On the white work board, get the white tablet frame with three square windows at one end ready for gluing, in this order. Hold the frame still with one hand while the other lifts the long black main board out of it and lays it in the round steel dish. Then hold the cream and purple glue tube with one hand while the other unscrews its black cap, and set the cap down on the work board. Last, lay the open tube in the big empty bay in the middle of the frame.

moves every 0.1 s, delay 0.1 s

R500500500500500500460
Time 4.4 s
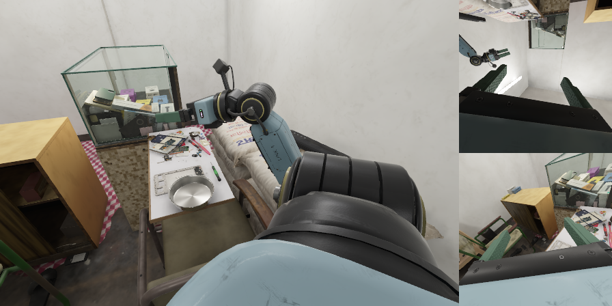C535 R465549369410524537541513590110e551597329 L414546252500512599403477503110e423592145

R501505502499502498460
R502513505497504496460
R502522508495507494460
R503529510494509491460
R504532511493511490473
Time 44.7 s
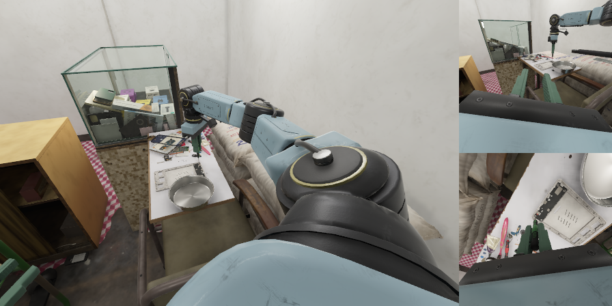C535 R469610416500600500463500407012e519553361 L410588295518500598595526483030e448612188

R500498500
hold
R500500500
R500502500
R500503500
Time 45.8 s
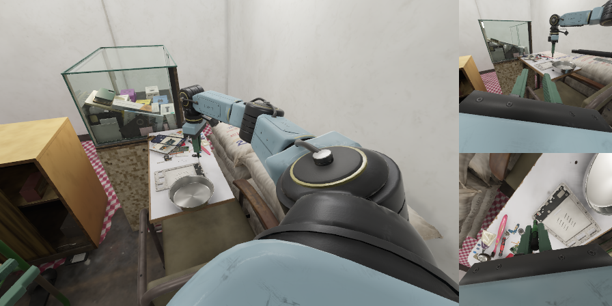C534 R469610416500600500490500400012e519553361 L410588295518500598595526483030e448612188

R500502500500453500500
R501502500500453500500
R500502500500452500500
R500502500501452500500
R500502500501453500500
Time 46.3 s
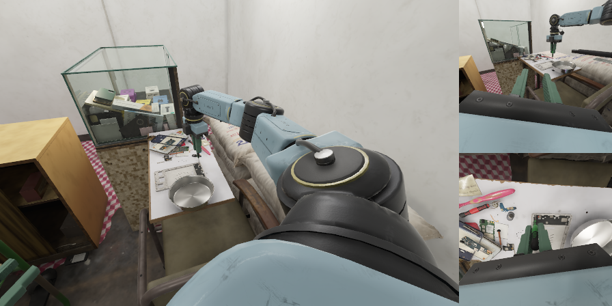C534 R469610416500600500571500430012e519552361 L410588295518500598595526483030e448612188

R501502500500453500500
R500502501500452500500
R500501501500452500500
R500501500500453500500
R500502500501453501500
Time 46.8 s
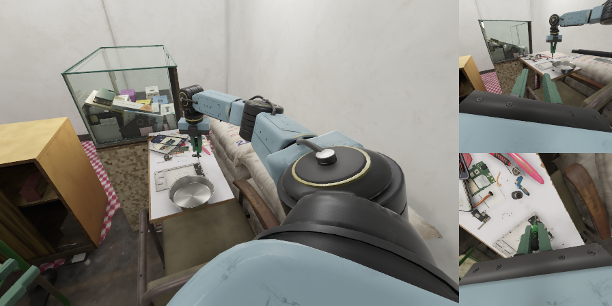C535 R469610416501600500599499511012e519551361 L410588295518500598595526483030e448612188

R500501500501453501500
R500501500500452500500
R500501501500453500500
R500502500500453500500
R500502500500454501500
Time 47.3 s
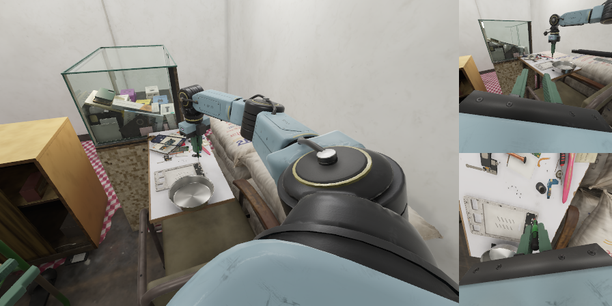C534 R469610416500600500547500588012e520551361 L410588295518500598595526483030e448612188

R500502500500453501500
R500502500500453500500
R499502500500453500500
R499502500500453500500
R500502500500453500500
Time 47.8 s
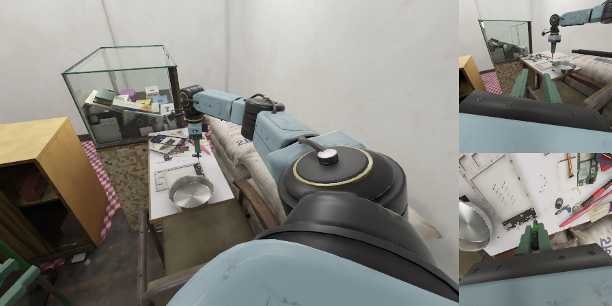C534 R469610416500600500470500595012e520550361 L410588295518500598595526483030e448612188

R500503499500453501500
R500503499500453501500
R499503499500453500500
R499503499500453499500
R500503499500453500500
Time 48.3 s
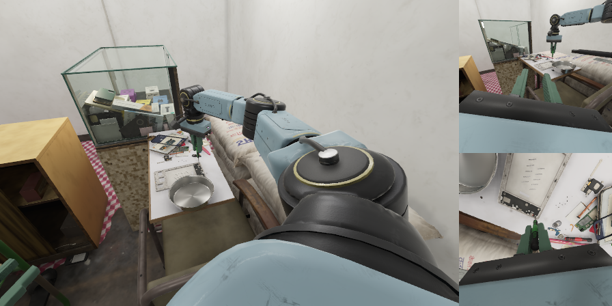C534 R469610416500600501407499537012e520550361 L410588295518500598595526483030e448612188

R500503499499453500500
R500503500499453500500
R500503499500453500500
R500503499500460500500
R500503499499479499500
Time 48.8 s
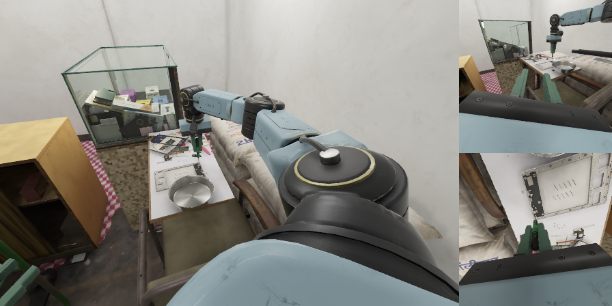C534 R469610416499600500415500447012e520550362 L410588295518500598595526483030e448612188

R500503499499494499500
hold
hold
R500496500
R500493500
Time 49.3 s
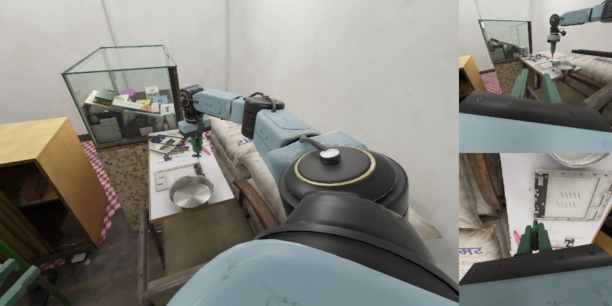C535 R469610416500600500419500442012e520549361 L410588295518500598595526483030e448612188

R500494500
R501498499500504500500
R500500500500523500500
R500500500500543500500
R500500500500552500500
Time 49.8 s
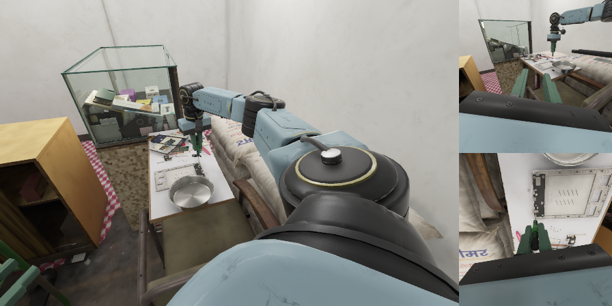C535 R469608416500600500407500463012e520549361 L410588295518500598595526483030e448612188

R500500500500553500500
R500500500500553500500
R500500500500554500500
R500499500500554500500
R500499500499554500500
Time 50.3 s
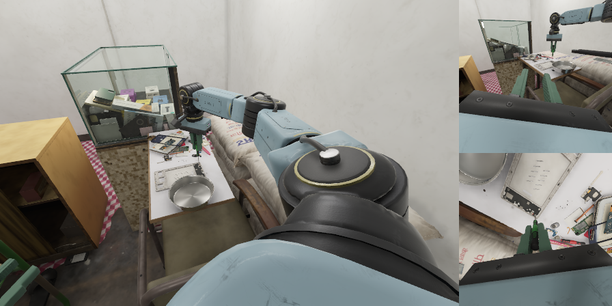C535 R469608416500600500419500559012e521550361 L410588295518500598595526483030e448612188

R500500500499554500500
R500501500500554500500
R500500500500554500500
R500500500500554500500
R500500500500554500500
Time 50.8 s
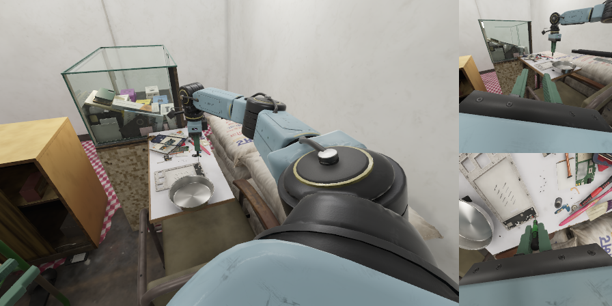C535 R469608416500600500519500598012e521550361 L410588295518500598595526483030e448612188

R500500500500553500500
R500500500499553500500
R500500500499554500500
R500500500500554499500
R500500500500554499500
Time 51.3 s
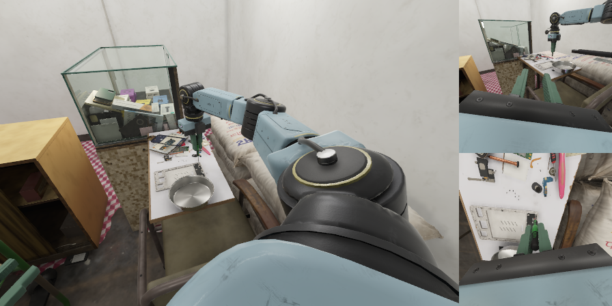C535 R469608416500600500593500536012e520551361 L410588295518500598595526483030e448612188

R500500500500554500500
R500500500500554500500
R500500500499554500500
R500500500499554500500
R500500500500554500500
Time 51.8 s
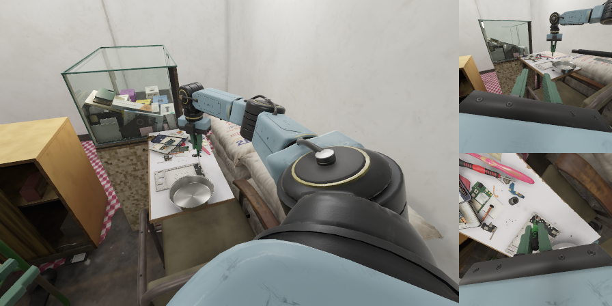C535 R469608416500600500585500447012e520552361 L410588295518500598595526483030e448612188

R500500500500553500500
R500500500499554500500
R500500500499554500500
R500500500500554499500
R500500500500550499500
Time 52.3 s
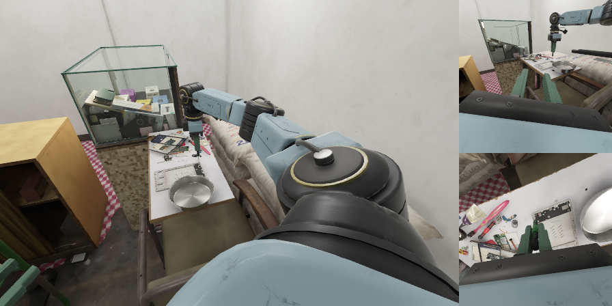C535 R469608416500600500500500400012e520553361 L410588295518500598595526483030e448612188

R500500500500531500500
R500500500
hold
R500500500500500500500
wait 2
R500501499
R499504499
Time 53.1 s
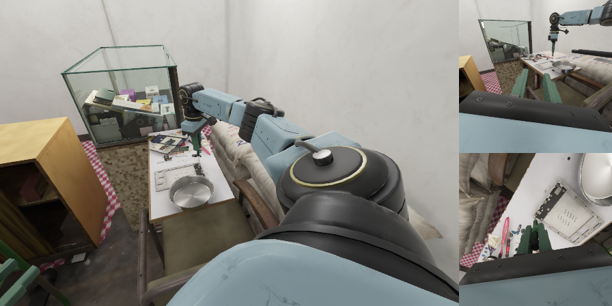C535 R469608416500600500463500407012e520553361 L410588295518500598595526483030e448612188

R499505500
R500504500
R500502500
R500502500
hold
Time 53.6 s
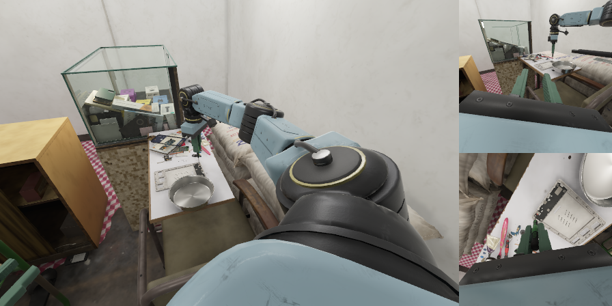C535 R469609416500600500463500407012e519554361 L410588295518500598595526483030e448612188

hold
R500502500500490500500
R500502500500471500500
R500502500500457500500
R500502500500453500500
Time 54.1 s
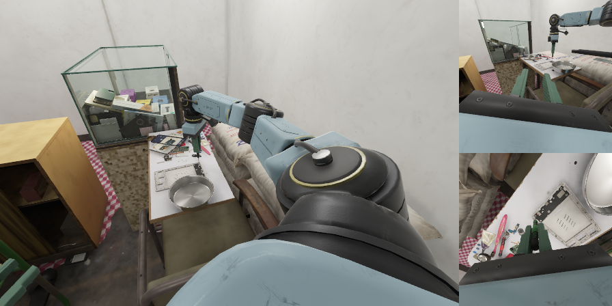C534 R469610416500600500490500400012e519553361 L410588295518500598595526483030e448612188

R500502500500453500500
R500502500500453500500
R500502500500453500500
R500501500500452500500
R500501501500452500500
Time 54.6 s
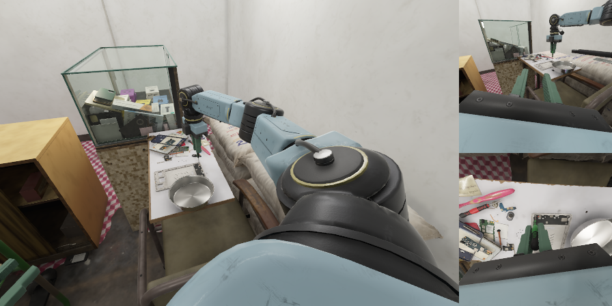C534 R469609415501600500571499429012e519552361 L410588295518500598595526483030e448612188

R500501501500452501500
R500501500500453501500
R500501500501453501500
R500501500501453500500
R500501500500453500500
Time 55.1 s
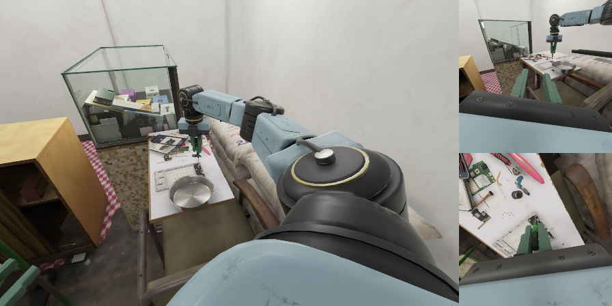C535 R469610416500600500599500511012e520552361 L410588295518500598595526483030e448612188

R500502501500454500500
R500501500500454500500
R500501500500453500500
R500502500500453500500
R500502500500453501500
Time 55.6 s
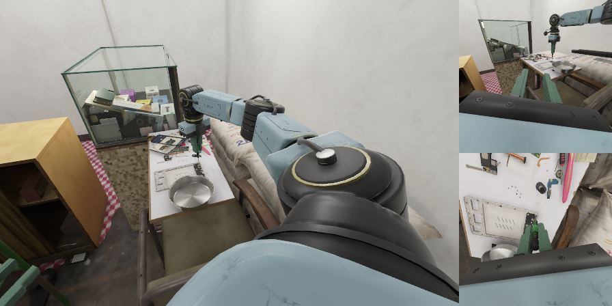C535 R469610416500600500554500584012e520551361 L410588295518500598595526483030e448612188

R500502500500453501500
R499502500500453500500
R499502500500453500500
R499502500500453500500
R499502500500453501500
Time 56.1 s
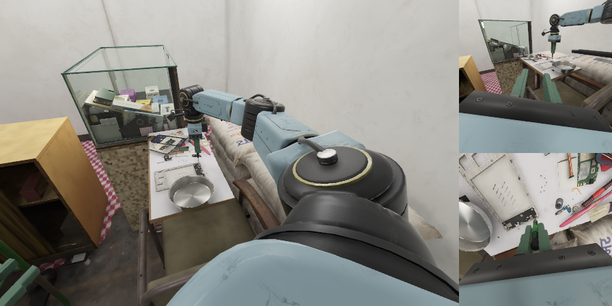C534 R469610416500600500469500595012e520551361 L410588295518500598595526483030e448612188

R499503500500453500500
R499503499500453500500
R499502499500453500500
R500502499499453501500
R500503499499453500500
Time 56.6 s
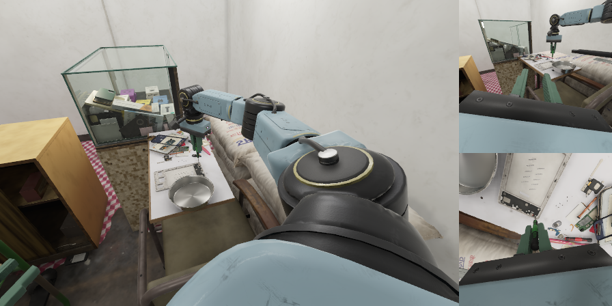C535 R469610416500600501407500536012e520550361 L410588295518500598595526483030e448612188

R500503500500454500500
R500503500500453500500
R500503500500453500500
R500503499500460500500
R500503499500479499500
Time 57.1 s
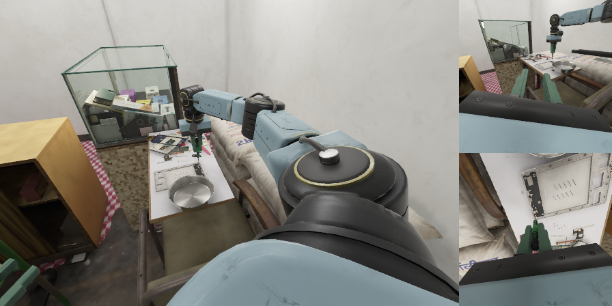C534 R469610416499600500412499452012e520550362 L410588295518500598595526483030e448612188

R500503500499494499500
hold
hold
R500496500500500500500
R500493499
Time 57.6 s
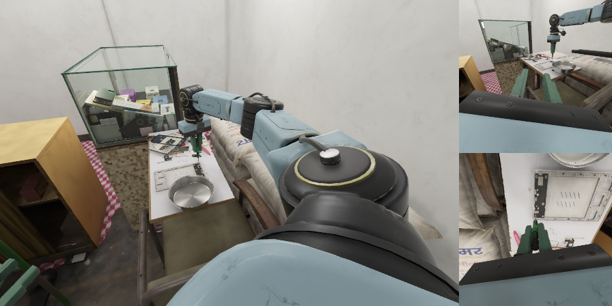C535 R469609416500600500419500442012e520550361 L410588295518500598595526483030e448612188

R500493499500501500500
R500497500500505500500
R500500501500523500500
R500500500500543500500
R500500500500552500500
